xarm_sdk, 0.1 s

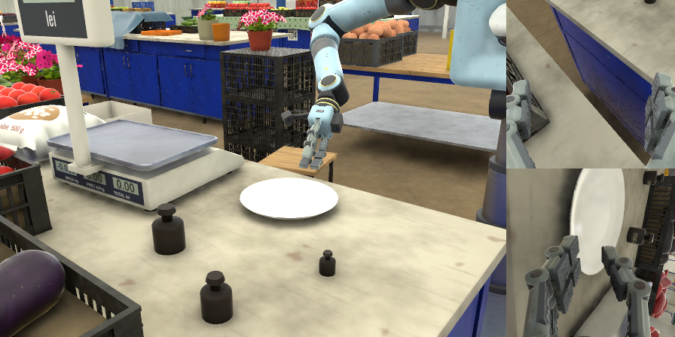R 384 -337 910, 83 26 -50, 48 13 87, 24. L 591 257 1061, 75 -47 -47, -61 -76 -20, 104. Camera 1208 232 1262, -70 -62 -35, -66 75 -3
right.set_servo_cartesian([383.6, -336.7, 909.9, 119.8, -0.8, 107.0])
right.set_gripper_position(194)
left.set_servo_cartesian([591.0, 256.8, 1060.7, -156.5, -59.3, -59.3])
left.set_gripper_position(850)

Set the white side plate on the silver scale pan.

right.set_servo_cartesian([382.5, -337.1, 904.5, 119.8, -0.8, 107.0])
left.set_servo_cartesian([591.3, 256.7, 1059.3, -156.5, -59.4, -59.3])
